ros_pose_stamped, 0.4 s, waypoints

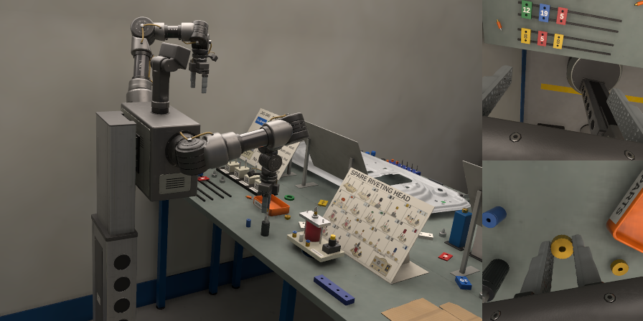R 492 -74 59, 0 0 -100, 76 65 0, 23. L 389 419 462, 0 0 -100, 0 -100 0, 110. Base. Camera -649 -1840 961, 47 82 -32, 88 -47 7
right_pose: {position: {x: 0.4919, y: -0.0744, z: 0.0588}, orientation: {x: -0.416, y: -0.909, z: 0.001, w: 0.001}}
right_gripper: {position: 0.0230}
left_pose: {position: {x: 0.3893, y: 0.4193, z: 0.4619}, orientation: {x: 1.000, y: 0.000, z: 0.001, w: 0.000}}
left_gripper: {position: 0.1100}
base: {forward: 0.0000, left: 0.0000, turn_left: 0.000}

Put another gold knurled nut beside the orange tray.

right_pose: {position: {x: 0.4921, y: -0.0744, z: 0.0167}, orientation: {x: -0.415, y: -0.910, z: -0.001, w: 0.000}}
right_gripper: {position: 0.0180}
left_pose: {position: {x: 0.3890, y: 0.4194, z: 0.4618}, orientation: {x: 1.000, y: 0.000, z: 0.001, w: 0.001}}
